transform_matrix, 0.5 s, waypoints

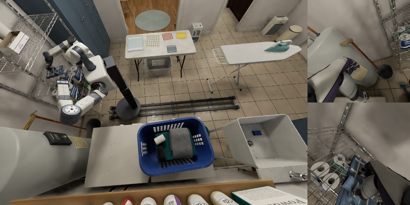R 600 -516 1023, 0 0 -100, 98 -20 0, 27, tips 15 17 125, 15 76 125, 6 44 74, -10 40 66, -22 39 59. L 363 133 1188, 1 0 -100, -100 0 -1, 80, tips 15 1 124, 21 -94 126, 4 -95 126, -12 -95 121, -27 -94 108. Base. Camera -202 845 2010, -14 -38 -92, -90 42 -4
right matrix: 0.204 0.979 -0.001 0.600 0.979 -0.204 0.000 -0.516 0.000 -0.001 -1.000 1.023; gripper: 0.027; thumb: 0.015 0.017 0.125; index: 0.015 0.076 0.125; middle: 0.006 0.044 0.074; ring: -0.010 0.040 0.066; little: -0.022 0.039 0.059
left matrix: -0.001 -1.000 0.006 0.363 -1.000 0.001 0.003 0.133 -0.003 -0.006 -1.000 1.188; gripper: 0.080; thumb: 0.015 0.001 0.124; index: 0.021 -0.094 0.126; middle: 0.004 -0.095 0.126; ring: -0.012 -0.095 0.121; little: -0.027 -0.094 0.108
base: 0.000 0.000 0.000

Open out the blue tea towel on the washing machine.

right matrix: 0.204 0.979 -0.001 0.600 0.979 -0.204 0.000 -0.516 0.000 -0.001 -1.000 1.035; gripper: 0.028; index: 0.015 0.075 0.125; ring: -0.010 0.040 0.065; little: -0.021 0.039 0.059
left gripper: 0.081; thumb: 0.015 0.002 0.124; index: 0.021 -0.095 0.126; ring: -0.012 -0.095 0.122; little: -0.028 -0.095 0.107
